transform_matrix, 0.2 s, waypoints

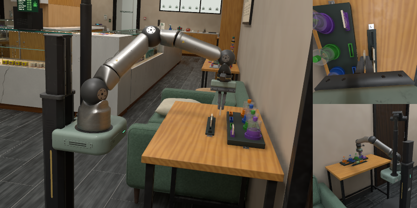R 575 207 111, 0 -9 -100, -100 -3 1, 5. Base. Camera 588 -1315 488, -20 95 -25, 97 22 6
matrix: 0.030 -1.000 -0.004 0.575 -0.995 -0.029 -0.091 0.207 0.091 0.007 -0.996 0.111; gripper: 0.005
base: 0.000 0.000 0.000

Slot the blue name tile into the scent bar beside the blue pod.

matrix: 0.030 -1.000 -0.002 0.599 -0.996 -0.030 -0.087 0.249 0.086 0.004 -0.996 0.110; gripper: 0.000
